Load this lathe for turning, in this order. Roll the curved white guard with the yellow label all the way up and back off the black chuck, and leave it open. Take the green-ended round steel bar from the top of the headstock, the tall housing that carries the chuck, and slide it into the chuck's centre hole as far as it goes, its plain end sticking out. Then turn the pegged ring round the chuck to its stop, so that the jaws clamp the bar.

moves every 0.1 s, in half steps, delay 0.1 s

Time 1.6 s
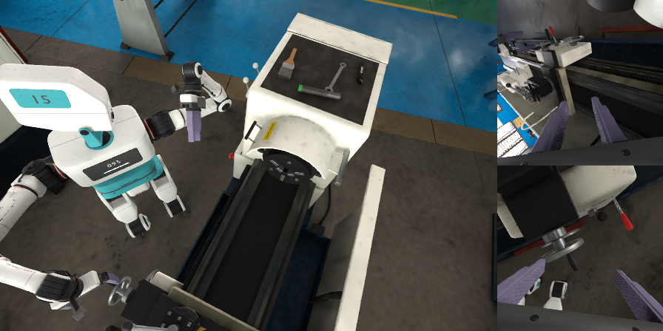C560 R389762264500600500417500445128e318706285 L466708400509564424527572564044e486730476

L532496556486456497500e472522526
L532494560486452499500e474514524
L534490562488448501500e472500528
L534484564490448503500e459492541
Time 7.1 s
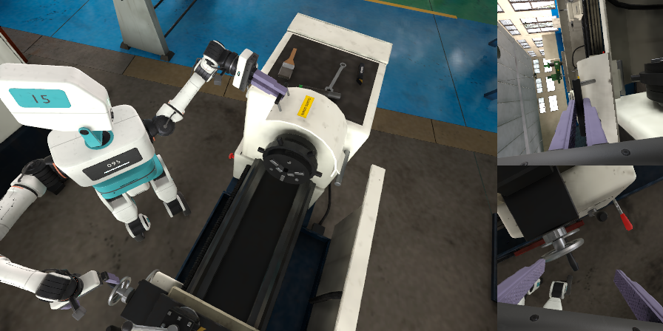C560 R389762264500600500417500445128e318706285 L546643405588515455486599506014e469689482

L574420469493498484500
L576424469493498484500
L580430467493498484500
L584432466491498481500
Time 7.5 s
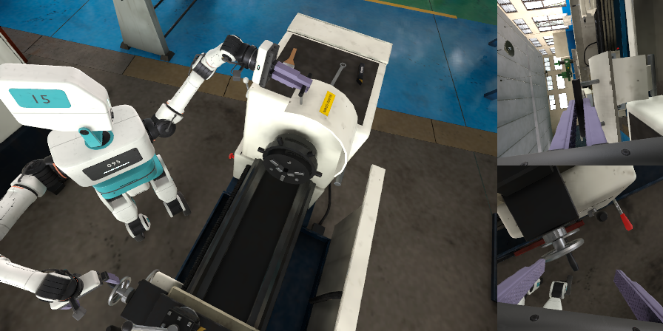C560 R389762264500600500417500445128e318706285 L561627398589507455494600503013e470676471

L582440466491496479500
L578448469491496481500
L568458471493496484500
L561466476493498486500
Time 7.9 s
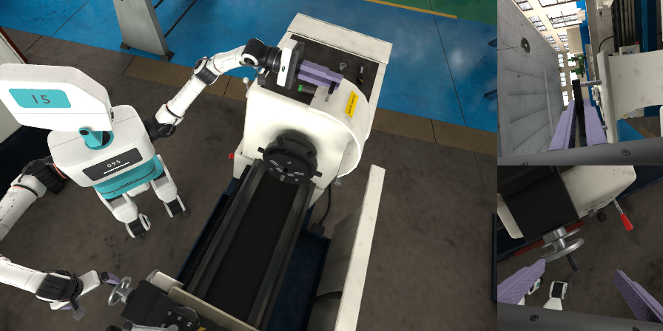C560 R389762264500600500417500445128e318706285 L578616391590494456505600498014e475670456

L549472481493498488500
L539478485495498490500
L529482490495498492500
L524486492
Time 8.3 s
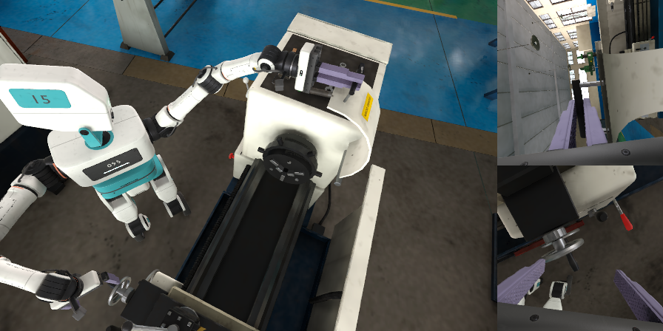C560 R389762264500600500417500445128e318706285 L589611386590487457512599495013e479669443

L516490495498498496500
L506492500498498496500
hold
hold
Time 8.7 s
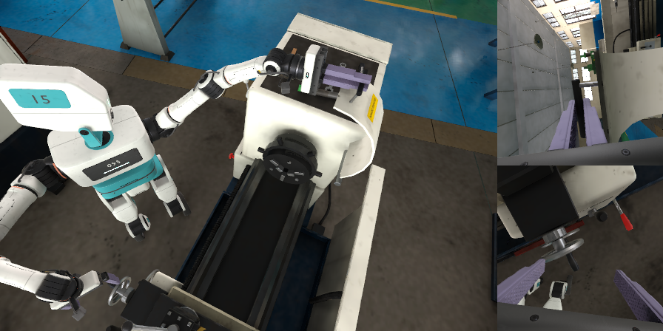C560 R389762264500600500417500445128e318706285 L592610385590484458515599494013e481669438

L500500500500500500500
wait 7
L500500500500500500510
L500500500500500500505
hold
hold
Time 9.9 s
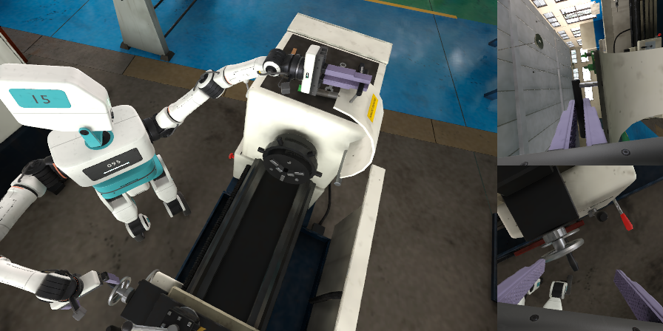C560 R389762264500600500417500445128e318706285 L592610385589484458515599494013e481670438

hold
L490500505
L477498512500500498500
L461500523498500500500
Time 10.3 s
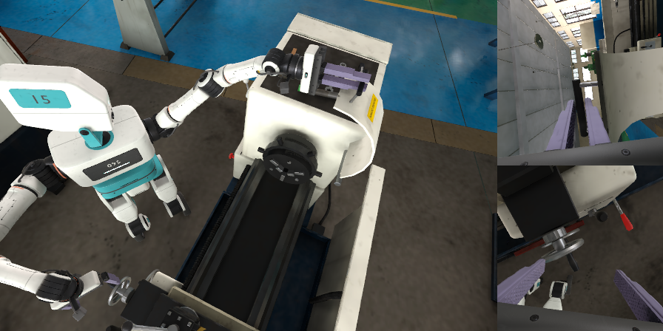C560 R389762264500600500417500445128e318706285 L591610385589484458515599494018e480669440

L448506530496500502508
L435516542491500511500
L430530559482500523517
L432540569474498532500
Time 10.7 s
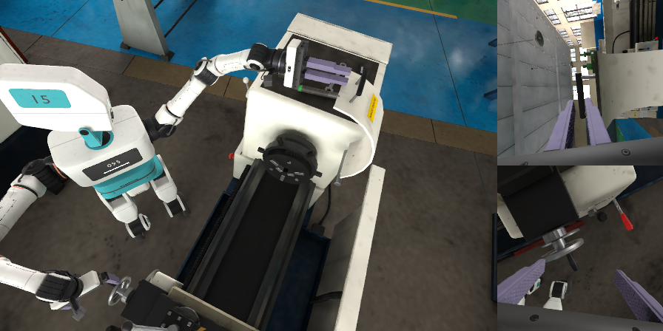C560 R389762264500600500417500445128e318706285 L578612394590486460510599488031e474670456

L441550574470494536509
L451554577466490536500e480530557
L459558579466488536509e485530549
L469560576466486538500e484524537
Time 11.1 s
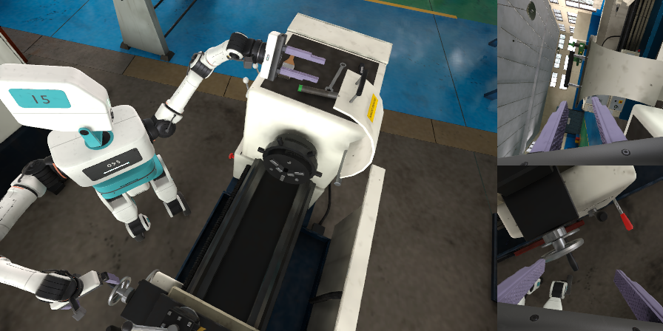C560 R389762264500600500417500445128e318706285 L566623410594500466487592464053e468675472

L477560574466484536509
L483558569468482536500
L488558567468482536500
L492558563468480534500
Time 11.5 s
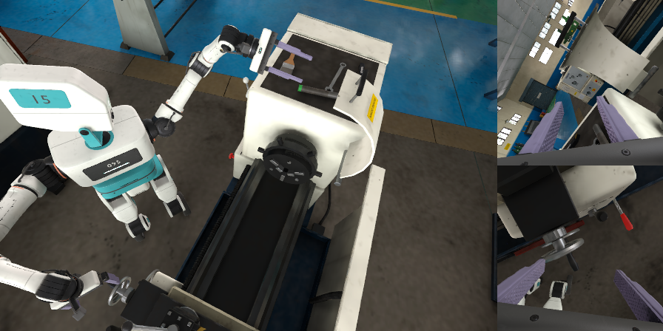C560 R389762264500600500417500445128e318706285 L561636427595519476470574439062e465681479

L498558558468480534500
L501556552470480534500
L503554548470480534500
L505552542468480532500
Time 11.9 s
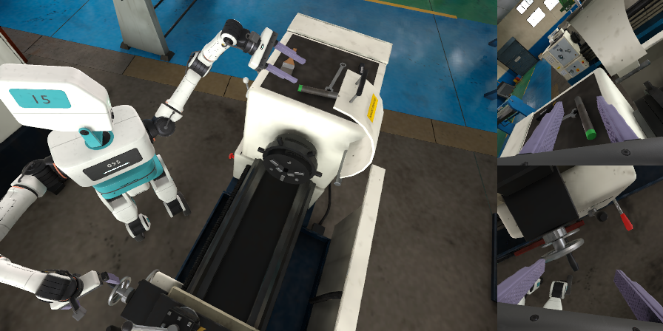C560 R389762264500600500417500445128e318706285 L560649439591538483465547419062e464683482

L508550536468478532500
L516546529468478532500
L519542521468478530500
L521534513472480524500
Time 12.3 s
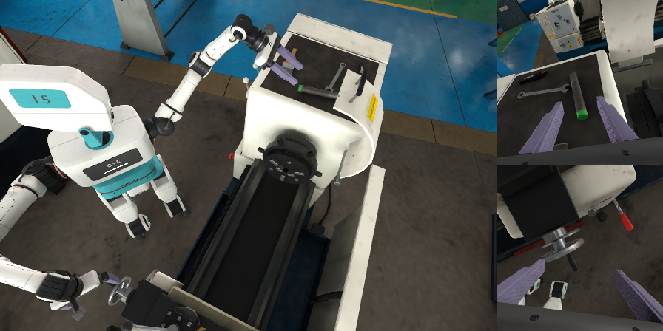C560 R389762264500600500417500445128e318706285 L563660447582555485472516405062e465681480

L518524507479484517500
L512512501489492509500
L504502500496498502500
hold
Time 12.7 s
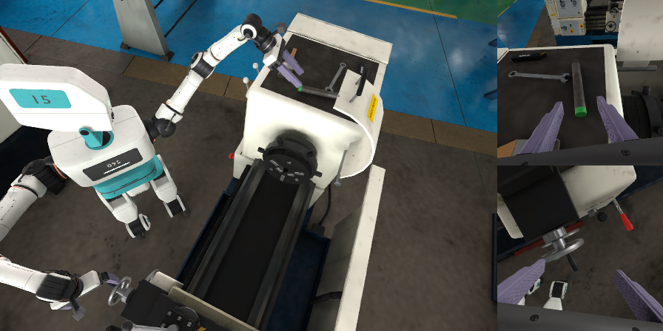C560 R389762264500600500417500445128e318706285 L566664448577562484480500402062e467679476

hold
L516506497500500500497
L536516496
L554526492500498500500
L564530492
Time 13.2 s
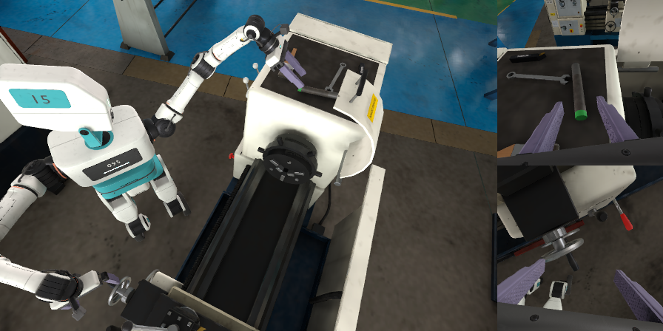C560 R389762264500600500417500445128e318706285 L569666448577562484480500402062e469679474

L558526492500500498491
L548522493500500498500
L536520494
L526516494
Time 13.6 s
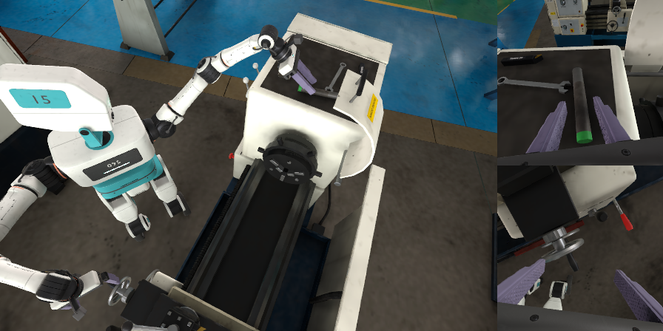C560 R389762264500600500417500445128e318706285 L582672446577562485481500402050e475680469

L516512497
L510510497
L506506500
hold
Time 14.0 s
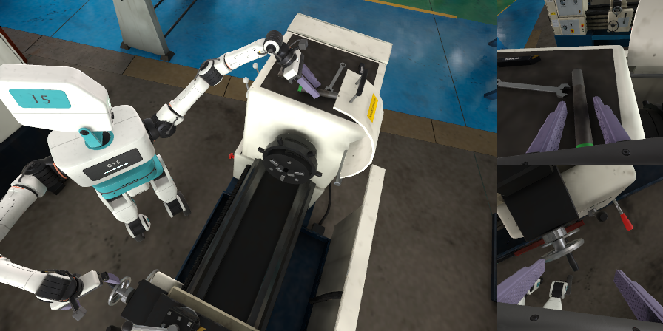C560 R389762264500600500417500445128e318706285 L586675445577562485481500402050e477681467

hold
hold
L500500500500500500460
L500500500500500500460
L500500500500500500460
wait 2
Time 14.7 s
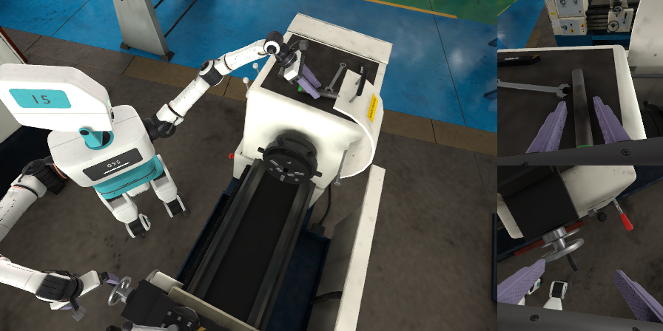C560 R389762264500600500417500445128e318706285 L587675445577562485481500402050e477681467

L500500500500500500469
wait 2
L496494500
L488486503
L474472506
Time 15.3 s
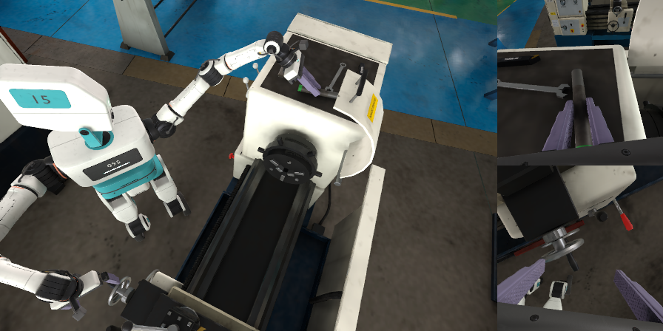C560 R389762264500600500417500445128e318706285 L586675445577562485481500402024e477681467

L458454507
L440444506498500498500
L420446503494500500500
L407452490482502507500e472492526
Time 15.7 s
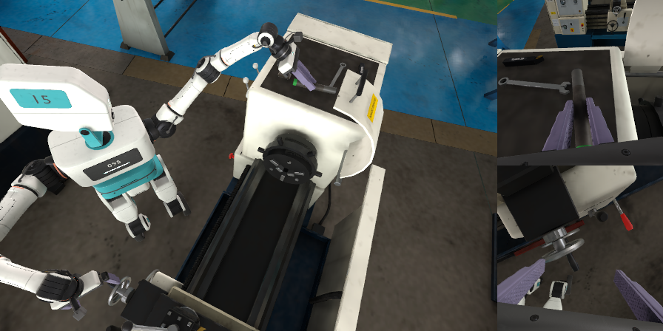C560 R389762264500600500417500445128e318706285 L578668446577562485481499402024e473677469

L397462465467504516500
R502496506504500494496 L396470441457506523500
R509486519509500485500 L397472427453506523500
R518472535514500473488 L402472416451508523500
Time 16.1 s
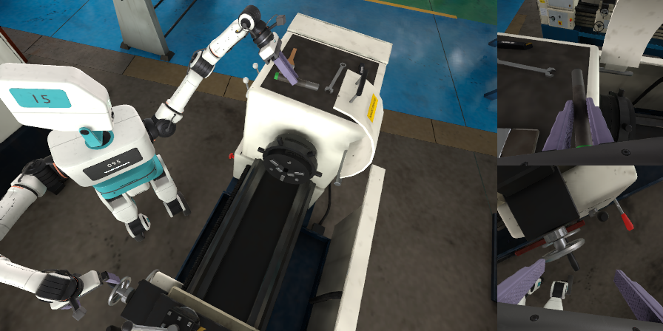C560 R390761265502600501417502445128e317706285 L557660439569566469480476405024e467676473

R527460548520502463500 L408474408454510525500
R532450556521502456491 L415480401454510527500
R534444558521500455500 L419484395454510527500
R536438558521500455490 L423486393454510529500
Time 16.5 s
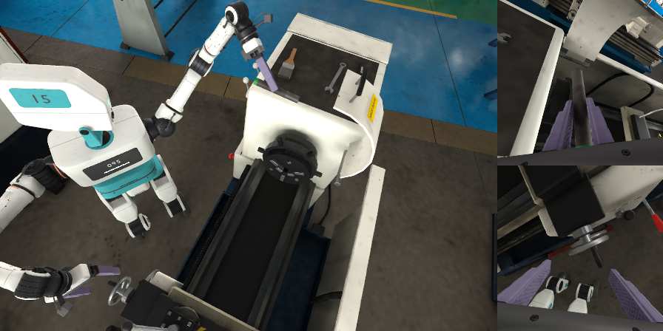C560 R395753275528595514421531448107e307709287 L537655420553562443483441421024e466678476

R540432557519498453500 L427490391456512531500
R544430557517498453488 L429494391458514533500e532540502
R550428559517498453500 L429498391458514535500
R554426561517498453487e473512510 L431500392460516535500
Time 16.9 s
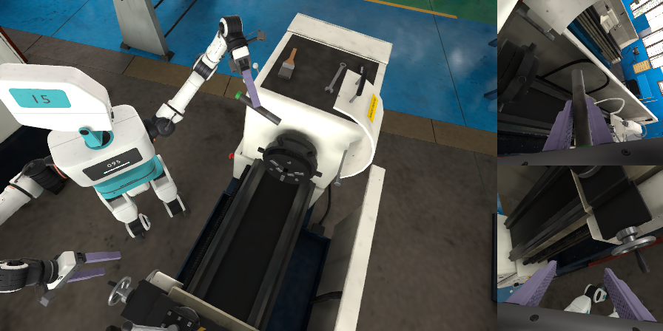C560 R404738288559577526438563454085e297714289 L520654396535550421494417445024e470685478

R558424562517500453500e478514507 L431504396462518537500
R562424562517500453488 L431506400462518539500
R566424560519500453500 L433508404464518538500
R570422557519502453500 L434512410464520536500
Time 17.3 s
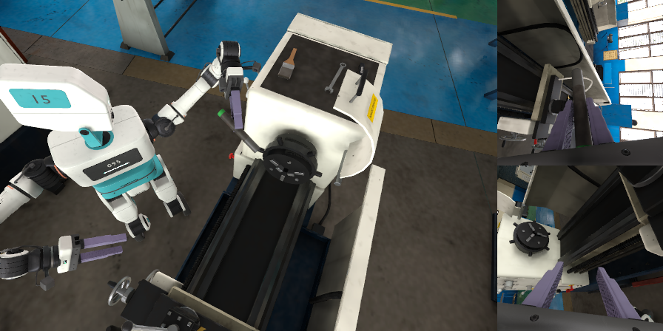C560 R419719303583543536469588465060e295719290 L504656370510530405517406472024e480696476

R572420555521502455500 L434514416464522538500
R572418553525502456500 L439514424464524538500
R573418547527504456500e555516480 L441518430464522536500
R573418543529506458500e565510484 L444520438464522536500
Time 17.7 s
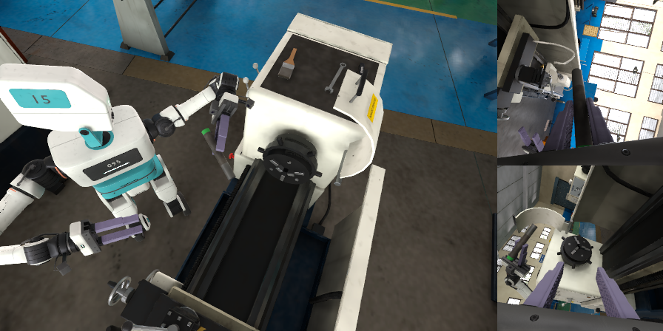C560 R433704314592511538497598479060e301722287 L491660353491509401537408489024e486707473

R575420541530508462500e579500483 L447520449462522537500
R578426535528510468500 L451522459460518535500e529610452
R580432531524512472500 L456526467460514535500
R570442525518512477500 L464524478464512530500
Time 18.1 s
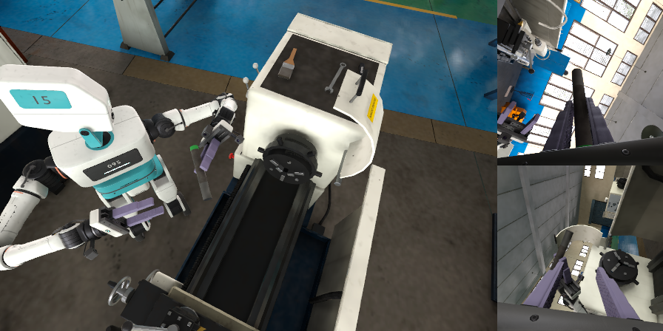C560 R450686323592477532524597500060e318721284 L479666341478477405560420506024e493727465

R555458518513510485500 L475520490472508524500
R537474510507508491500e545464507 L484510495481504515500
R514490503
L498496500498502500500
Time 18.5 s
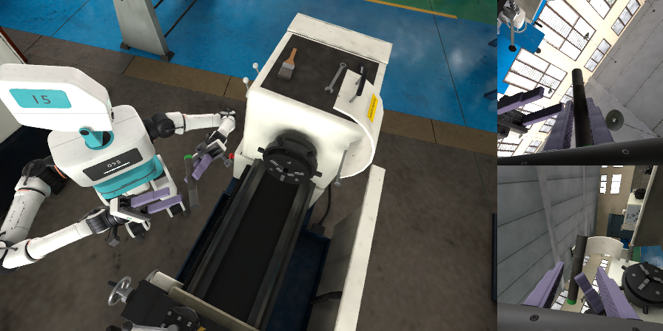C560 R463677327590462522537593508060e333713284 L474671337479454414574435517024e494743458

R498500500 L500496500
hold
hold
hold
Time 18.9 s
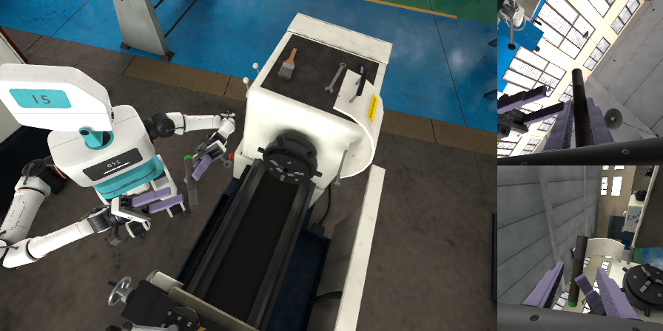C560 R464676327590462521537593508060e334712285 L474671337479454414574435517024e494745457

hold
R498498502
R498496502
hold
hold
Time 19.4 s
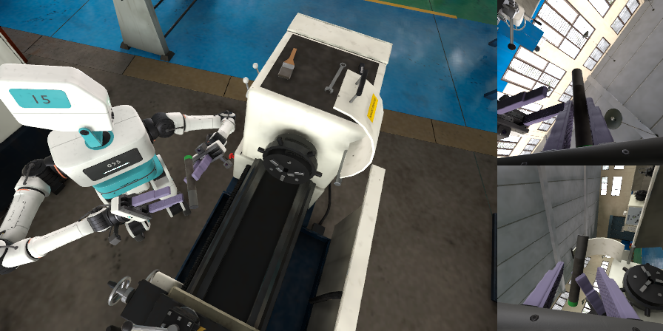C560 R463676328590462521537593508060e334712285 L473671337478454414574435517024e494745457

hold
R512494503
R528486506
R545480507502502500500
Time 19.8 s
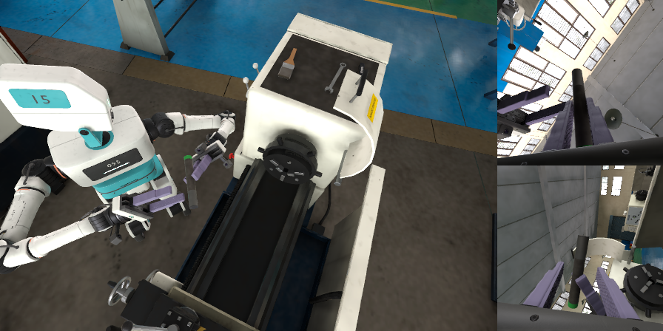C560 R465675328590462522537593508060e335711285 L473671337479454414574435517024e494745457

R551476509502502500491
R545478509
R535484508500500500486
R522488507
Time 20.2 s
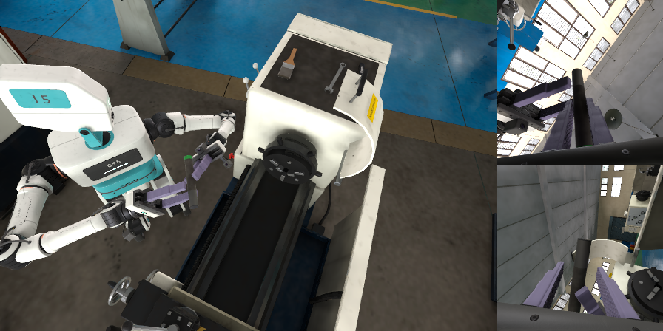C560 R476670330590462521537592509060e345707288 L473671337479454414574435517024e494745457

R514492505
R508496501
R502498500
hold
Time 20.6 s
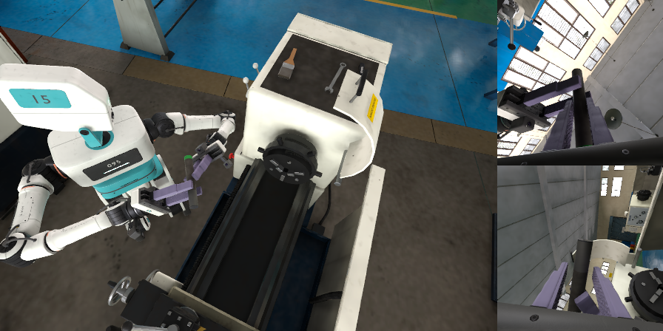C560 R479669330590462521537592509046e349706289 L473671337479454414574435517024e494745457

R498500500500500500460
R498500500500500500460
R500500500500500500460
hold
R498500502500500500467
